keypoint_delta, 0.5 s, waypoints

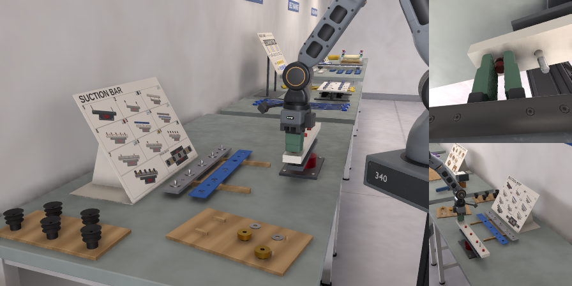R 212 298 1046, 0 100 0, 47 0 88, 12. Base. Camera 416, 0 27 96, 100 0 0

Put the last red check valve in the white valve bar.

R500504500495499489506499511 B500500500
